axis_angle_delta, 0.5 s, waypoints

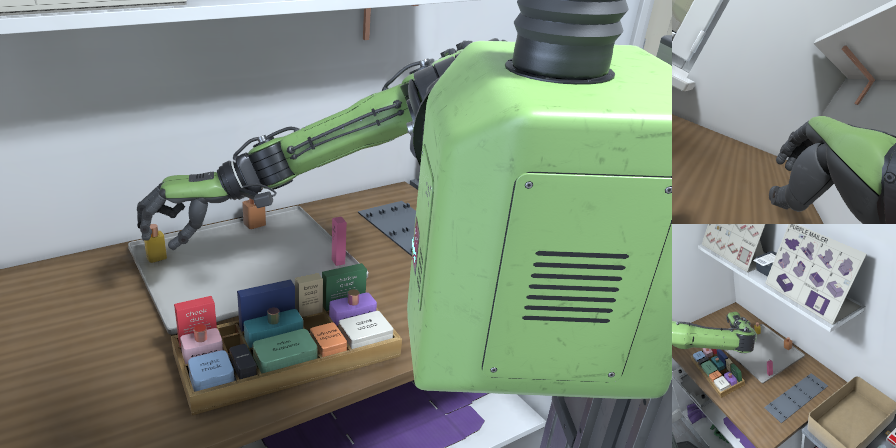R 494 -461 150, 49 15 -86, 85 14 51, 30, tips 15 24 124, 23 69 125, 6 69 125, -10 40 66. Base. Camera 184 410 662, 2 -88 -48, -100 -4 2

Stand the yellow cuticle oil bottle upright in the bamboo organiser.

position: 5.3 -8.9 -1.7; rotation: -0.37 -0.10 -0.92 31.8; gripper: 2.9; thumb: 0.0 -0.1 0.0; index: 0.0 -0.1 0.0; middle: 0.0 0.0 0.0; ring: 0.0 0.0 -0.1
base: 0.0 0.0 0.0
